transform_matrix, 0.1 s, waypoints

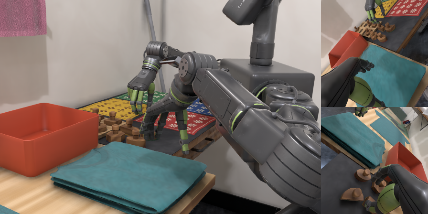R 334 -221 868, 1 1 -100, 61 79 1, 47, tips 15 16 125, 23 78 125, 7 78 125, -10 40 66, -21 39 60. L 297 150 892, 0 0 -100, -50 87 0, 96, tips 15 12 123, 21 -106 124, 4 -106 125, -13 -107 122, -28 -104 102. Base. Camera 420 926 1201, -12 -95 -27, -99 12 2
right matrix: -0.791 0.611 0.012 0.334 0.611 0.791 0.005 -0.221 -0.006 0.011 -1.000 0.868; gripper: 0.047; thumb: 0.015 0.016 0.125; index: 0.023 0.078 0.125; middle: 0.007 0.078 0.125; ring: -0.010 0.040 0.066; little: -0.021 0.039 0.060
left matrix: -0.868 -0.497 -0.004 0.297 -0.497 0.868 0.001 0.150 0.003 0.003 -1.000 0.892; gripper: 0.096; thumb: 0.015 0.012 0.123; index: 0.021 -0.106 0.124; middle: 0.004 -0.106 0.125; ring: -0.013 -0.107 0.122; little: -0.028 -0.104 0.102
base: 0.000 0.000 0.000

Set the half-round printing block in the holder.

right matrix: -0.798 0.602 0.007 0.316 0.602 0.798 0.008 -0.211 -0.001 0.011 -1.000 0.849; little: -0.022 0.040 0.059
left matrix: -0.865 -0.501 -0.003 0.297 -0.501 0.865 -0.006 0.150 0.005 -0.004 -1.000 0.892
base: 0.000 0.000 0.001
